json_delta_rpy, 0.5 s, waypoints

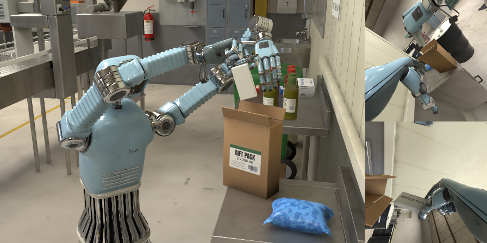R 617 192 376, 77 -55 -33, 64 69 34, 22, tips 16 56 128, 16 120 128, 6 68 77, -10 64 57, -21 62 51. L 469 428 279, 12 15 -98, -78 63 0, 108, tips 16 -23 126, 25 -155 127, 6 -155 127, -11 -156 122, -28 -156 103. Camera 1603 -607 618, -81 49 -30, 52 85 -1

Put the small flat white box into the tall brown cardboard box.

{"right": {"position": {"x": -1.4, "y": 16.1, "z": -4.4}, "rotation": {"roll": 0.0, "pitch": -0.1, "yaw": 0.4}, "grip": 0.07, "thumb": {"thumb_x": -1.1, "thumb_y": 7.4, "thumb_z": -0.3}, "index": {"index_x": 1.2, "index_y": -11.0, "index_z": -0.5}, "middle": {"middle_x": 1.2, "middle_y": -0.4, "middle_z": -2.6}, "ring": {"ring_x": -0.5, "ring_y": 0.5, "ring_z": -0.3}, "little": {"little_x": 0.8, "little_y": -0.1, "little_z": -0.3}}, "left": {"position": {"x": 1.3, "y": 1.8, "z": 12.0}, "rotation": {"roll": 0.8, "pitch": -0.6, "yaw": -1.3}}}
